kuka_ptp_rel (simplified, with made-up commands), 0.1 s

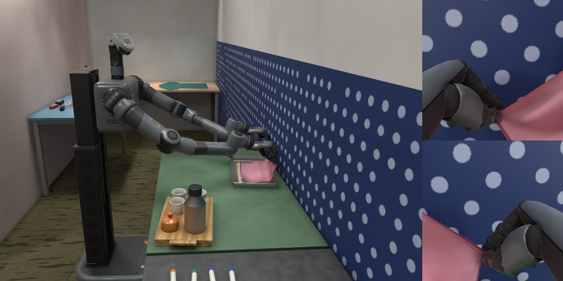R joints 49 23 -48 51 -19 -33 80, 832 -150 134, 55 -4 -84, 84 -6 55, 0, tips 17 37 124, 24 50 125, 6 46 124, -14 43 56. L joints 57 18 -59 40 -17 -24 87, 846 82 134, 54 -4 -84, -84 6 -55, 0, tips 15 -41 124, 24 -51 125, 6 -50 124, -14 -43 56. Torso joints 666. Base. Camera 428 -1707 736, 5 95 -31, 100 -5 2

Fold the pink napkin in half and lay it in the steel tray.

R: PTP_REL {A1 -1.37, A2 1.21, A3 -1.08, A4 2.69, A5 0.53, A6 -1.30, A7 0.47}
L: PTP_REL {A1 -1.76, A2 1.23, A3 -0.16, A4 3.49, A5 0.77, A6 -1.73, A7 -0.96}
L: GRIP(0.3)
